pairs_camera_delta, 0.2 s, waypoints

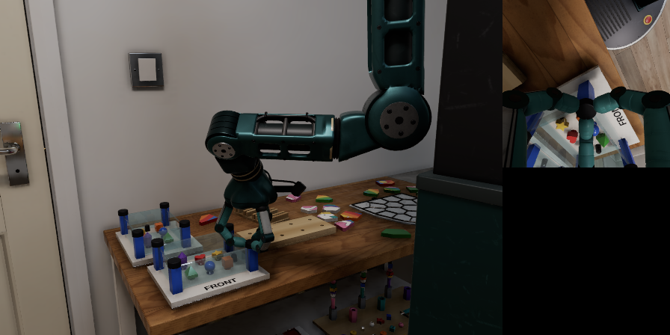R 0 157 761, 1 97 22, -52 20 -83, 19, tips 0 -18 133, 16 9 133, -15 9 134. Base. Camera 381, -3 -98 -22

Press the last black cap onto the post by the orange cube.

position x=+1 y=+15 z=+3 rotation rx=-0.5 ry=+0.0 rz=-0.5 grip=-17 thumb thumb_x=+0 thumb_y=+14 thumb_z=-8 index index_x=-19 index_y=-11 index_z=-12 middle middle_x=+19 middle_y=-11 middle_z=-14
